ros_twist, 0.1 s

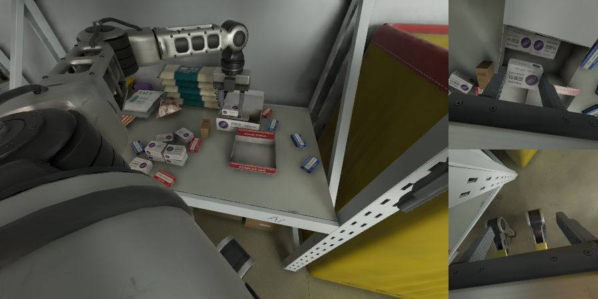R 330 -87 728, 0 0 -100, 0 -100 0, 110. L 467 417 606, 0 0 -100, 55 -84 0, 55. Base. Head 47 46. Camera 95 59 921, 48 51 -72, 73 -69 0

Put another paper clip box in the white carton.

right_twist: {linear: {x: 0.000, y: 0.000, z: 0.000}, angular: {x: 0.00, y: 0.00, z: 0.00}}
right_gripper: {position: 0.110}
left_twist: {linear: {x: 0.000, y: -0.002, z: -0.116}, angular: {x: 0.00, y: 0.00, z: 0.00}}
left_gripper: {position: 0.051}
cmd_vel: {linear: {x: 0.000, y: 0.000}, angular: {z: 0.00}}
head: {pan: 0.00, tilt: 0.00}
